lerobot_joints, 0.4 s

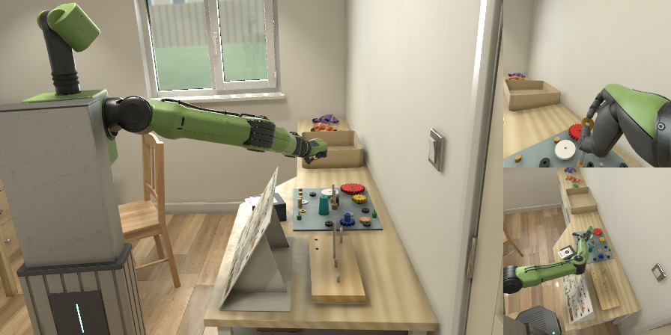R joints -19 77 70 -21 120, 468 -734 213, 57 -18 -80, 36 -83 43, 9, tips 18 30 107, 18 62 109, 6 45 63, -10 42 57. Torso joints 744. Base. Camera -1114 -465 737, 95 -1 -32, -3 -100 -6
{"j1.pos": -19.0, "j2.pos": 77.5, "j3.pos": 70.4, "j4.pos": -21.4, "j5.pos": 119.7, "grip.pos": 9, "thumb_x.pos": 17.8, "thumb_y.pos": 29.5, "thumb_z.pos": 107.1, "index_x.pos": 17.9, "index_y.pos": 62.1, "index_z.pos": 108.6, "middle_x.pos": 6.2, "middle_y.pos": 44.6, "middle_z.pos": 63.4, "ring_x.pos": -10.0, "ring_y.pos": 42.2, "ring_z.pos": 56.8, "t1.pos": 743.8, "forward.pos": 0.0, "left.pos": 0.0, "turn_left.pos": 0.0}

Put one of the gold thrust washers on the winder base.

{"j1.pos": -25.7, "j2.pos": 81.4, "j3.pos": 62.8, "j4.pos": 1.7, "j5.pos": 117.6, "grip.pos": 0, "thumb_x.pos": 17.7, "thumb_y.pos": 33.3, "thumb_z.pos": 105.5, "index_x.pos": 19.0, "index_y.pos": 56.1, "index_z.pos": 105.6, "middle_x.pos": 6.2, "middle_y.pos": 44.6, "middle_z.pos": 63.5, "ring_x.pos": -9.9, "ring_y.pos": 41.5, "ring_z.pos": 57.4, "t1.pos": 743.8, "forward.pos": 0.1, "left.pos": 0.0, "turn_left.pos": 0.0}
